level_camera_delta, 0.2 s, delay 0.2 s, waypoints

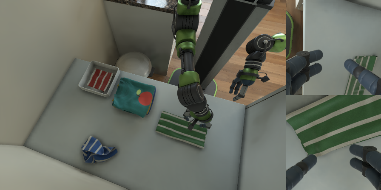R 216 733 153, 5 100 -5, -80 7 59, 49, tips 0 -34 146, 12 32 147, -12 33 147. L 415 704 275, -12 91 -41, -26 -42 -87, 33, tips 0 25 146, 12 -24 147, -12 -25 147. Base. Camera 831, -5 93 37, 100 5 0

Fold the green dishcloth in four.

R534535457503484504501t500500500i500499500m500499500 L500500500t500500500i500501500m500500500 B500500500
